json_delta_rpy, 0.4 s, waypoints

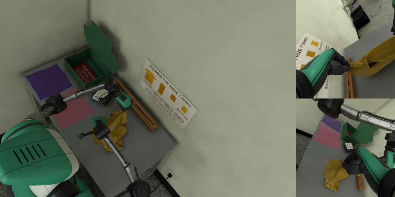R 362 120 268, 10 -1 -99, 38 93 3, 0, tips 18 49 121, 16 61 126, 3 52 124, -13 50 122, -28 51 110. L 567 136 271, 17 1 -98, -29 96 -4, 0, tips 15 -41 126, 21 -54 127, 2 -51 126, -13 -47 121, -27 -49 109. Base. Camera 7 -356 1534, 48 30 -82, 74 -64 19

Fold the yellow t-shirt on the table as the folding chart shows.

{"right": {"position": {"x": 2.0, "y": -30.3, "z": 55.5}, "rotation": {"roll": -0.5, "pitch": -0.5, "yaw": 0.0}, "thumb": {"thumb_x": 0.9, "thumb_y": 21.3, "thumb_z": -12.1}, "index": {"index_x": 3.7, "index_y": -22.9, "index_z": -8.8}, "middle": {"middle_x": 1.6, "middle_y": -6.1, "middle_z": -2.8}, "ring": {"ring_x": 0.0, "ring_y": -0.1, "ring_z": 0.0}, "little": {"little_x": 0.0, "little_y": -0.1, "little_z": 0.0}}, "left": {"position": {"x": 5.8, "y": -43.7, "z": 54.5}, "rotation": {"roll": -0.3, "pitch": -2.1, "yaw": 0.0}, "thumb": {"thumb_x": 4.4, "thumb_y": -38.2, "thumb_z": -19.4}, "index": {"index_x": -1.8, "index_y": 23.0, "index_z": -10.3}, "middle": {"middle_x": 2.3, "middle_y": 10.8, "middle_z": -5.3}, "ring": {"ring_x": 0.0, "ring_y": -0.2, "ring_z": 0.2}, "little": {"little_x": 0.0, "little_y": -0.7, "little_z": 0.0}}, "base": {"forward": 0.0, "left": -0.2, "turn_left": 0.0}}
